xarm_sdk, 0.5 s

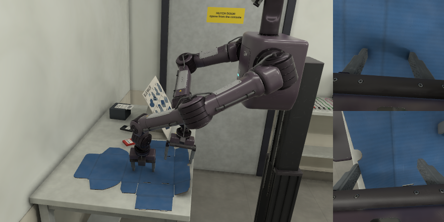R 372 -31 43, 13 0 -99, 99 0 13, 110. L 531 27 17, 0 -35 -94, -100 0 0, 80. Base. Camera 407 1116 742, 2 -93 -37, -100 -4 3
right.set_servo_cartesian([371.9, -30.6, 42.7, 172.6, 0.2, 90.2])
right.set_gripper_position(850)
left.set_servo_cartesian([531.5, 27.3, 17.3, -179.9, -20.2, -90.1])
left.set_gripper_position(616)
base.move(0.0, 0.0, 0.0)

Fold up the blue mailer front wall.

right.set_servo_cartesian([406.5, -30.1, 74.8, 172.3, 0.0, 89.8])
right.set_gripper_position(742)
left.set_servo_cartesian([529.2, 28.2, 7.6, -180.0, -19.8, -90.1])
left.set_gripper_position(618)
base.move(0.2, 0.0, 0.0)
